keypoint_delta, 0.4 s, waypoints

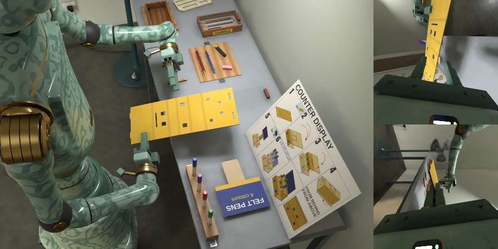R -145 1172 756, -9 0 100, -22 -98 -2, 2. L -43 1124 949, 16 33 -93, 19 91 36, 45. Base. Camera 1268, 0 82 57, 100 0 0

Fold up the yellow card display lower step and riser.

R499495504501494500503502500 L500500500500500500500500500 B500501499
